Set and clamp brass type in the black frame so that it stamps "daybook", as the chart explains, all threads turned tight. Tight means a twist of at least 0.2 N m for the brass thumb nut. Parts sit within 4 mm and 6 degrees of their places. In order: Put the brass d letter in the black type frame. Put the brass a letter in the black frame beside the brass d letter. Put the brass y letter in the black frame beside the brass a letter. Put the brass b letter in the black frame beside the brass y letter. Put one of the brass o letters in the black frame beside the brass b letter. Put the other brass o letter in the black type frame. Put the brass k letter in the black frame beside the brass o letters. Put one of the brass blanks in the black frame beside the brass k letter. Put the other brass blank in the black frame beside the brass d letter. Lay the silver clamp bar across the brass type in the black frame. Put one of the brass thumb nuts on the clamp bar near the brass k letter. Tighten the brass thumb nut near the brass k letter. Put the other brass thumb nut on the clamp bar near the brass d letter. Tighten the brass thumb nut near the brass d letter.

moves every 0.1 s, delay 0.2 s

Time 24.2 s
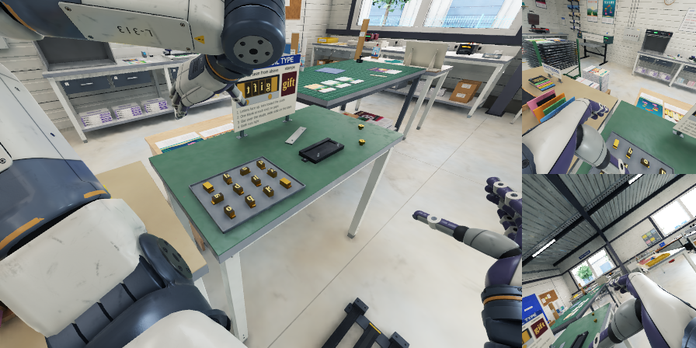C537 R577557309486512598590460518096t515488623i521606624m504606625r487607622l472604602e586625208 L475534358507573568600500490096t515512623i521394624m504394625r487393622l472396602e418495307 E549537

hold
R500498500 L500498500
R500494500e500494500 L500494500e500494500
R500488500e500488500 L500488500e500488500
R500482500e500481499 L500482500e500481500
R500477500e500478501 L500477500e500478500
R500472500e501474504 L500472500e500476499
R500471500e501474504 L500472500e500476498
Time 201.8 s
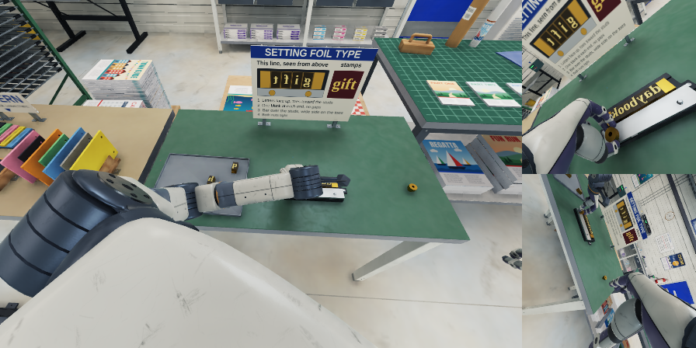C554 R630610264534591526459490591096t515488623i521606624m504606625r487607622l472604602e603598159 L528649344500600500504500400020t515470624i524436625m506435625r490460564l479461558e448621315 E537554

L499500500500511500500r500500497
L499500500500523500500r500500497l500500498
L499500500500539500500r500500497l500500498
L499501500500551500500t500484495i498508498l500500498e451467523
L499501500500557499500t500482495i498509498m499510497r500499497l500499498
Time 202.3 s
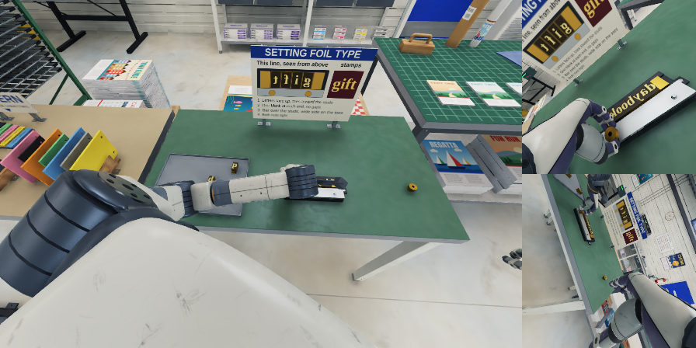C554 R630610264534591526459490591096t515488623i521606624m504606625r487607622l472604602e603598159 L528649344500600500483500401019t516471624i524437625m507436625r490460560l479460555e440617319 E537554

L499500500500558499500t500480493i498510497m499511496l500499498
L499501501499558499500
L499501501499556500500r500499499l500499499e481455527
L499501501499551499500l500499499e493453530
L499501501499546499500e503455530
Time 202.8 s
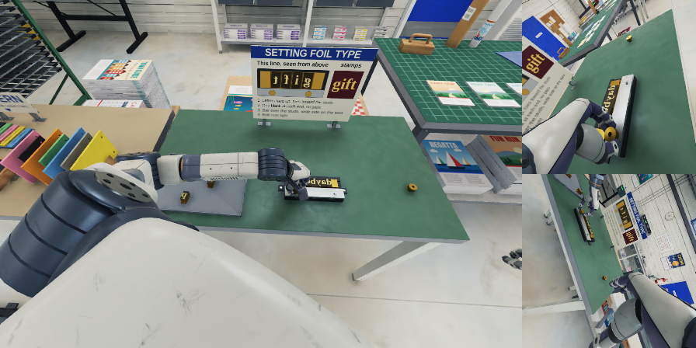C554 R630610264534591526459490591096t515488623i521606624m504606625r487607622l472604602e604598159 L528649344499600500411499455018t516470624i524438625m506436625r490459557l478459552e423597331 E537554

L499501502499544499500r499499499e511465525
L499501503500543500500
L500500503500545500500
L500500502499550500500
L501501502499555500500t498481494r500499500
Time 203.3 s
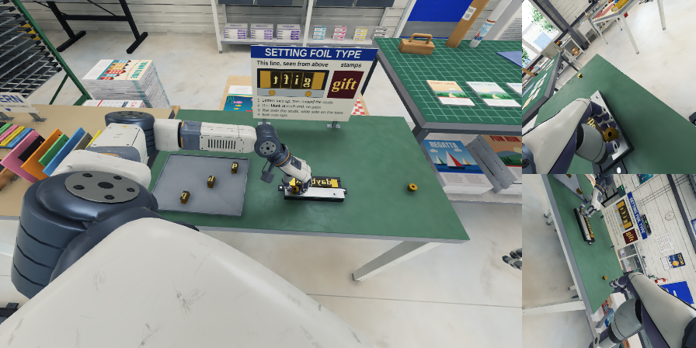C554 R630610264534591526459490591096t515488623i521606624m504606625r487607622l472604602e604598160 L527649344500600501405499530018t516470624i524437625m506436625r490458556l478458551e428584342 E537554

L501501502499558500500e548504511
L501500502500559500500
L502500502500560500500
L502500502500558501500
L502500501500547501500
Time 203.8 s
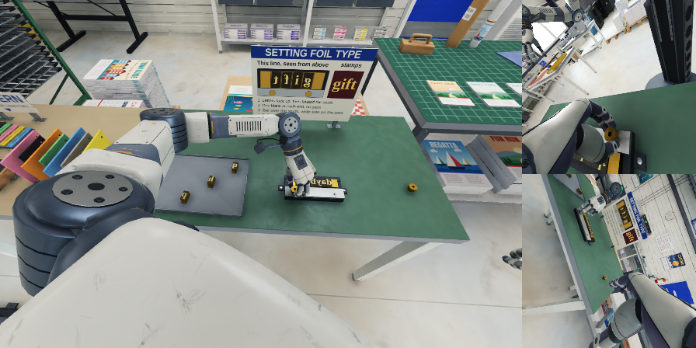C554 R630610264534591525459490591096t515488623i521606624m504606625r487607622l472604602e604598159 L527649344501600500466500594018t516470624i524437625m506436625r490457556l478458551e449586346 E537554

L502500501500533501500e531495502
L502500501500517500500
L502500501500507500500
hold
hold
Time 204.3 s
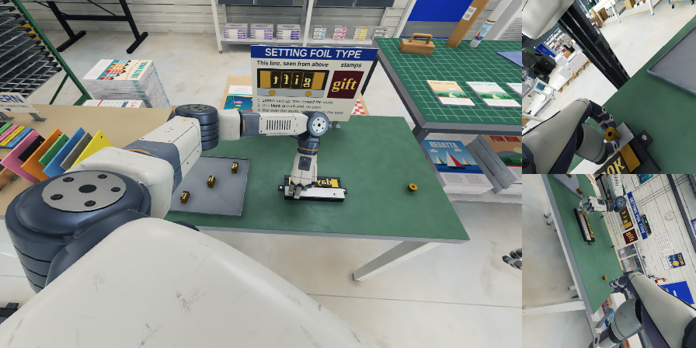C554 R630610264534591526459490591096t515488623i521606624m504606625r487607622l472604602e604598159 L527649344501600500524500597018t516470624i524437625m506436625r490457556l478458551e462584347 E537554

hold
L502500500500499500500t498489497i499505498m500506498
L502500500500496500500t500499500i500501500m500501500
L502500500500490500500t500502500i500498500m500498500
L501500500501481501500t500504500i500496500m500496500
L501501500501466501500
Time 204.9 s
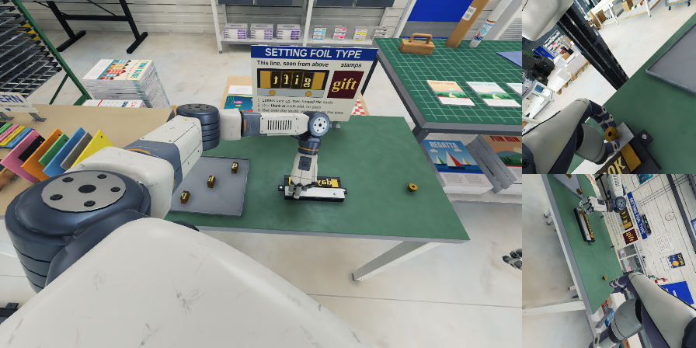C554 R630609264534591526459490591096t515488623i521606624m504606625r487607622l472604602e604598159 L528649344500600500521500598021t516471624i524436625m506435626r490457556l478458551e461585347 E537554

L500501501500452500500e457502497
L498500500500444499500
L498499500500442499500i500499500r500501502l500501501
L498499499500442500500l500501503
L499500499500442500500r500503504
